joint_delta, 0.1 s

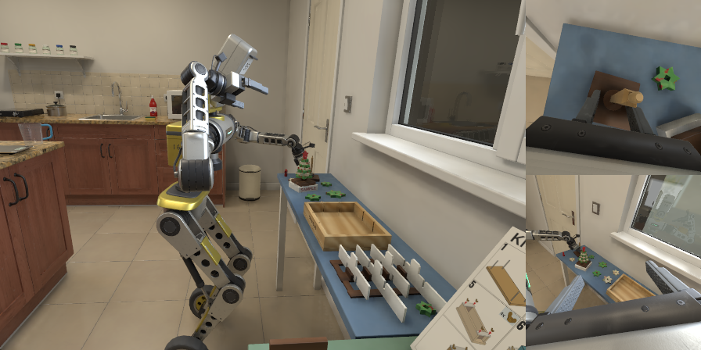R joints 58 71 31 138 -58 87 7, 230 -213 1236, 69 66 -29, 71 -56 42, 110. L joints 16 72 -21 104 -122 62 28, 481 432 814, 52 5 -85, 8 -100 0, 46. Torso joints 336. Base. Camera 361 -1225 1276, -8 96 -28, 100 9 3

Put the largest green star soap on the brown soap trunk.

R500499501500500501500500 L500514507511513507504500 B500500500
